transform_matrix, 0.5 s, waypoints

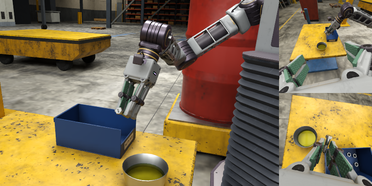R 712 -86 156, 48 23 -85, 46 -89 2, 17. L 504 216 324, 51 -65 -56, -65 -72 25, 112. Camera 978 461 398, -46 -83 -30, -88 47 4
right matrix: 0.747 0.458 0.483 0.712 0.399 -0.889 0.225 -0.086 0.532 0.024 -0.846 0.156; gripper: 0.017
left matrix: 0.563 -0.647 0.514 0.504 -0.235 -0.722 -0.651 0.216 0.792 0.246 -0.559 0.324; gripper: 0.112

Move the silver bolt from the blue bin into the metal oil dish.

right matrix: 0.598 0.393 0.698 0.700 0.261 -0.919 0.295 0.003 0.758 0.006 -0.653 0.116; gripper: 0.000
left matrix: 0.563 -0.647 0.515 0.504 -0.236 -0.723 -0.650 0.216 0.792 0.244 -0.559 0.324
